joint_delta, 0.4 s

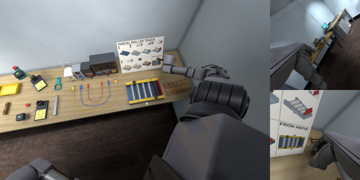R joints -27 50 79 11 -57 104, 237 -707 103, 0 1 -100, 2 -100 -1, 33, tips 15 23 124, 23 71 125, 5 71 125, -11 40 66, -27 38 59. L joints 20 10 80 -54 -109 75, 436 495 296, -26 37 -89, 11 -91 -41, 96, tips 15 12 123, 26 -105 124, 5 -106 125, -16 -106 122, -40 -102 103. Torso joints 636. Base. Head -60 68. Camera 188 -50 924, 19 -33 -93, -87 -50 0

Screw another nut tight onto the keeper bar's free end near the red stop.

R561468289501709359501t500500500i500500500m500500500r500500500l500500500 L500500500499500500500t500500500 B500500500
